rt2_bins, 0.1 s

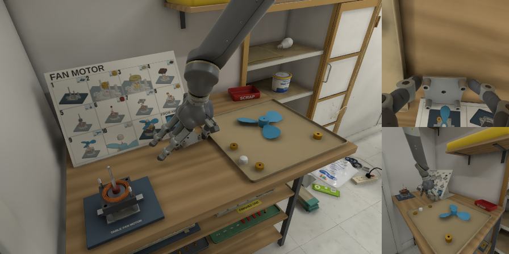R 703 227 25, 27 5 -96, -12 99 2, 84, tips 0 -55 176, 30 125 157, 0 52 178, -30 125 157. Base. Camera 117 463 488, 78 -32 -55, -41 -91 -5

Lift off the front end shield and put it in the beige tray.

0 128 128 128 128 128 128 128 128 129 128 128 128 128 128 127 128 128 128 128 128 128 128
